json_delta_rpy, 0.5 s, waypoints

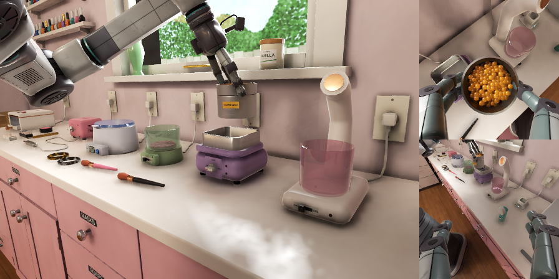R 568 -5 300, -9 82 -56, 99 13 4, 126, tips 0 -75 146, 12 74 147, -12 74 147. L 425 542 242, 43 1 -90, 3 -100 0, 79, tips 0 50 145, 12 -46 147, -12 -46 146. Camera 313 -70 272, 8 97 -23, 100 -9 -3

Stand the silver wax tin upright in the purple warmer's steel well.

{"right": {"position": {"x": 0.2, "y": 0.0, "z": -0.2}}, "left": {"position": {"x": 7.5, "y": 120.0, "z": -25.3}, "rotation": {"roll": 0.0, "pitch": 0.2, "yaw": -1.3}, "grip": 0.51, "thumb": {"thumb_x": 0.0, "thumb_y": -25.2, "thumb_z": -3.0}, "index": {"index_x": 0.0, "index_y": 18.8, "index_z": -2.0}, "middle": {"middle_x": 0.0, "middle_y": 19.7, "middle_z": -2.0}}}
